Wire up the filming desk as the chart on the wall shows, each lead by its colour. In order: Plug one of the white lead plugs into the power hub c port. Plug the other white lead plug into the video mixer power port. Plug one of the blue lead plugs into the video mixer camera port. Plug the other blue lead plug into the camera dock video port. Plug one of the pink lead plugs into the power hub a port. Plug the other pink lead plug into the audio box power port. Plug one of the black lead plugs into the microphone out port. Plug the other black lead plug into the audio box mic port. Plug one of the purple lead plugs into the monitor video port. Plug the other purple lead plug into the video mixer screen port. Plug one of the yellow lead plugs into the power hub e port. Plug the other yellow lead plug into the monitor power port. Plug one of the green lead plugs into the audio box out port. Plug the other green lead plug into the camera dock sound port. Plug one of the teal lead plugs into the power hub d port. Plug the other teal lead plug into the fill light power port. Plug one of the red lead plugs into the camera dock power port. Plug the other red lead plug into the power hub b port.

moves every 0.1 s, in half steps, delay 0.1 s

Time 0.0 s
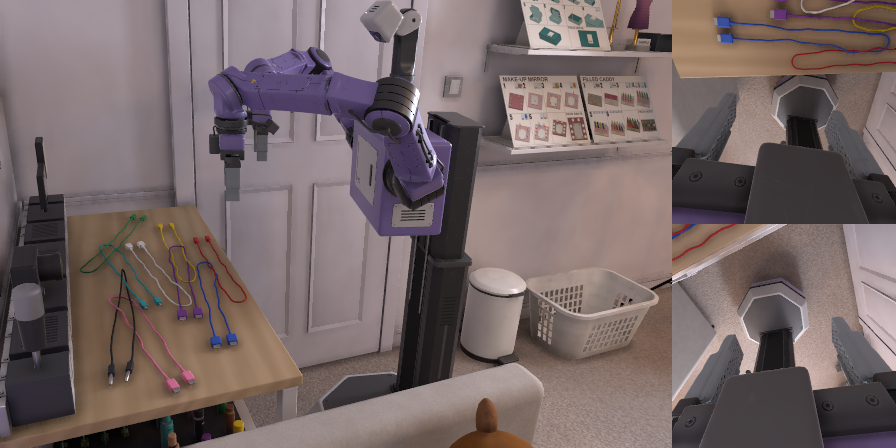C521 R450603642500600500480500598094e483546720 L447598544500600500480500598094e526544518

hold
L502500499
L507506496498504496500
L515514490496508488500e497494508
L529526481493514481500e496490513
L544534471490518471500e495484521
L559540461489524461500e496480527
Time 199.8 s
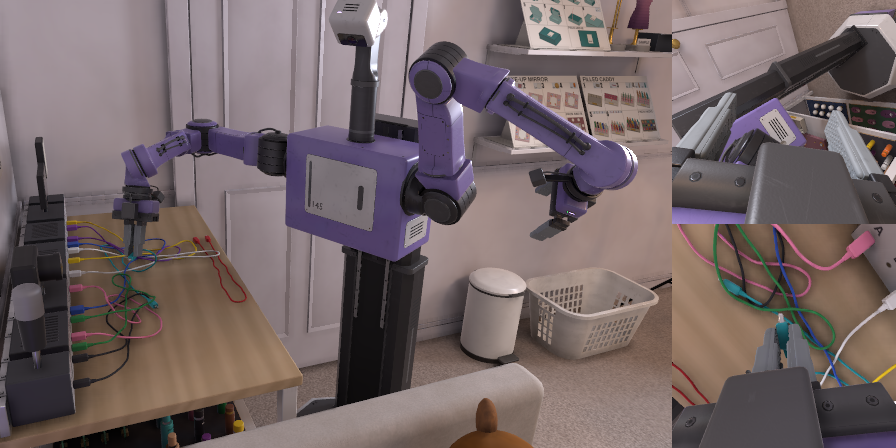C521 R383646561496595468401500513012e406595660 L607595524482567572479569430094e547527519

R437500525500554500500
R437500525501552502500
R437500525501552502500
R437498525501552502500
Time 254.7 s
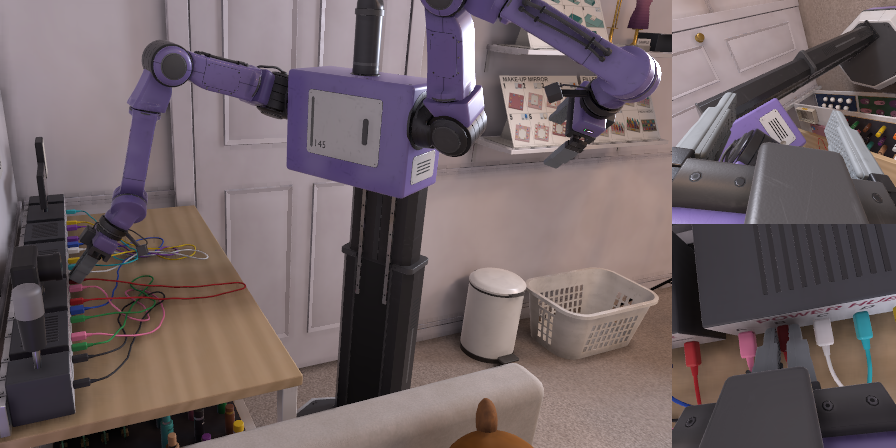C521 R352659552444579475459500591012e406536576 L607557524482567572479569430094e547489519

hold
R500498500500500500513
hold
hold
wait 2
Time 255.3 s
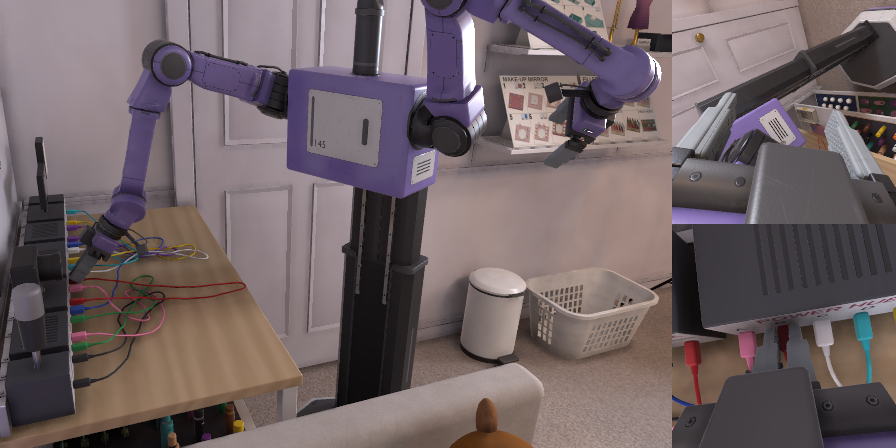C521 R352659552445580475459500591012e406535576 L607557524482567572479569430094e547489519

hold
hold
hold
R501500502
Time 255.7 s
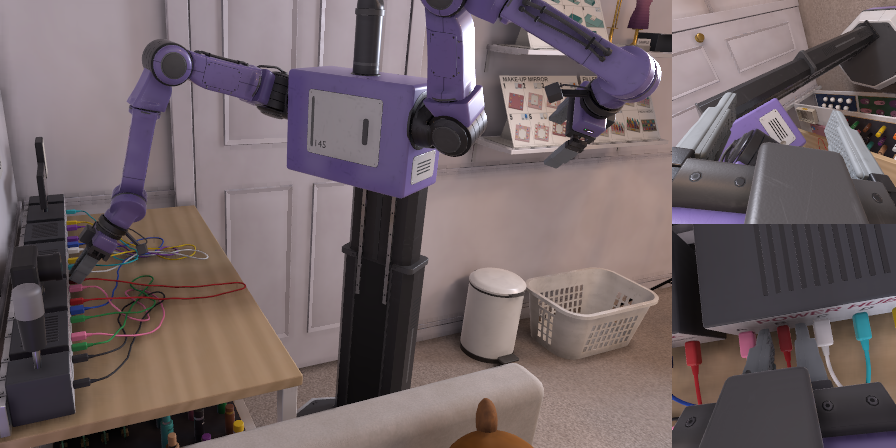C521 R352659552445579475459500591025e406535576 L607557524482567572479569430094e547489519

R506492504
R515480508
R526462512
R538446517e517442516
R547434521e527428513
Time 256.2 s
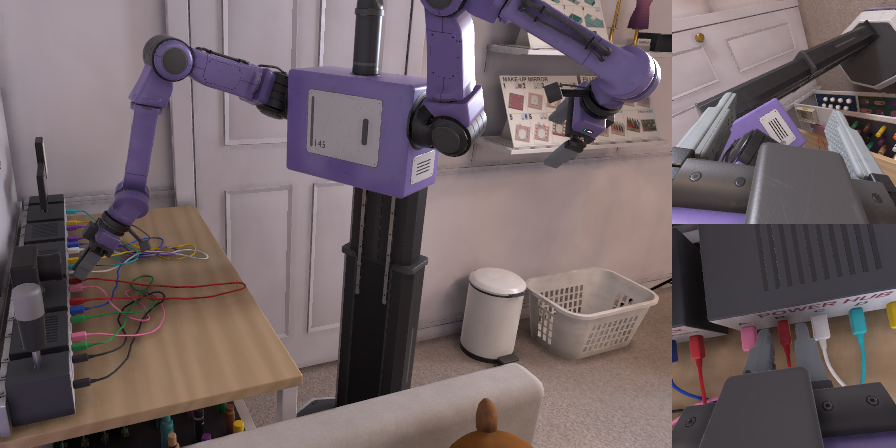C521 R355656553445579475459500591025e407533577 L607557524482567572479569430094e547489519

R552428523e537424511
R540442518e533440503
R526464512
hold
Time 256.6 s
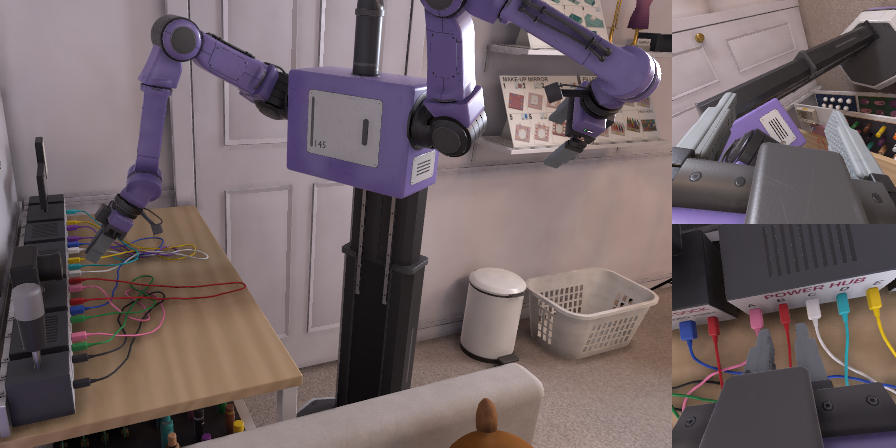C521 R362646556445579475459500591025e411522579 L607557524482567572479569430094e547489520

hold
hold
hold
R513480507498500501540
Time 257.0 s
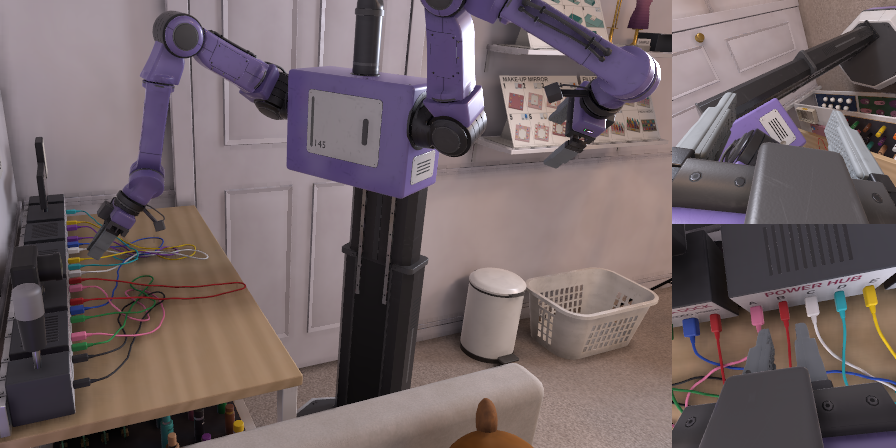C521 R362645556445579475459500591025e413520579 L607557524482567572479569430094e547489519

R526462512498500501540
R532452515500500500540
R532456515500500500539
R522470512
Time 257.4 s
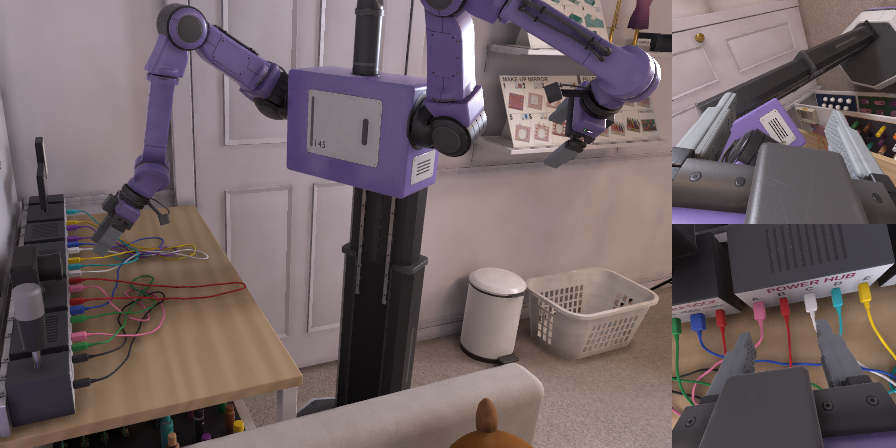C521 R366640558444579474459500591079e415516580 L607557524482567572479569430094e547489520

R513484507
hold
hold
hold
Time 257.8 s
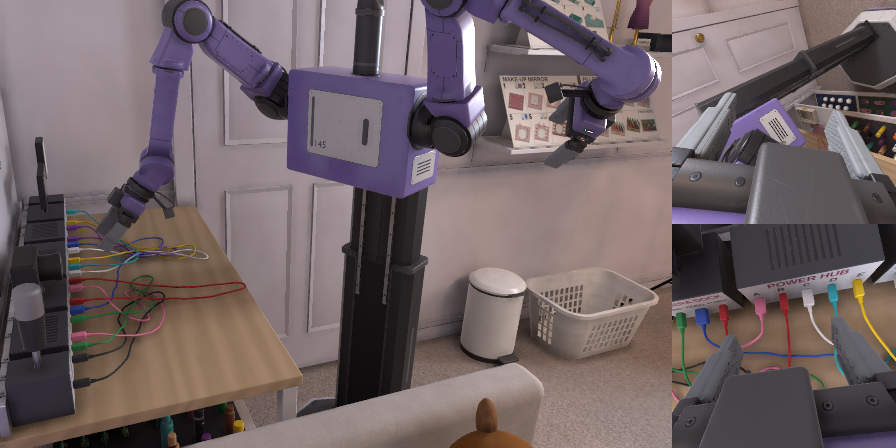C521 R368637559444579474459500591093e417512581 L607557524482567572479569430094e547489520

hold
hold
hold
hold
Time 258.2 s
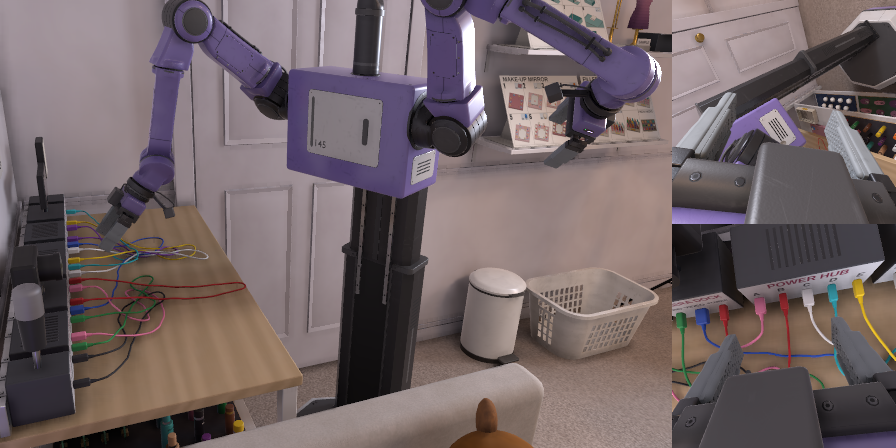C521 R368637559444579474459500591093e417512581 L607557524482567572479569430094e547489520

hold
hold
hold
hold
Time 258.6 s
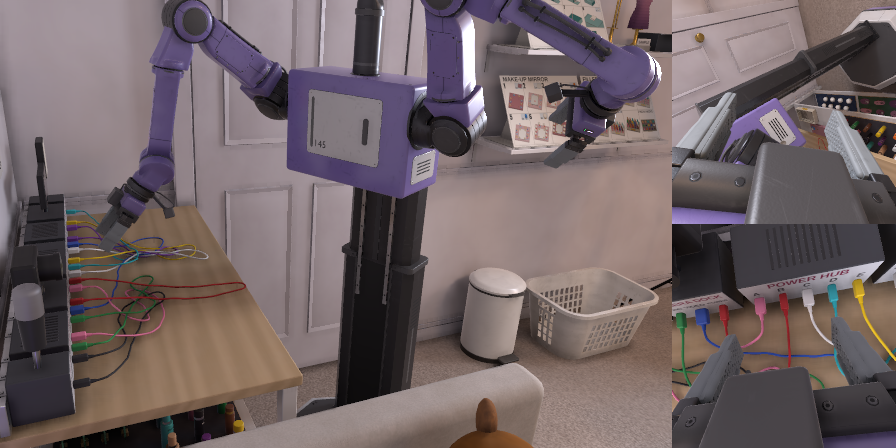C521 R368637559444579474459500591093e417512581 L607557524482567572479569430094e547489519

done
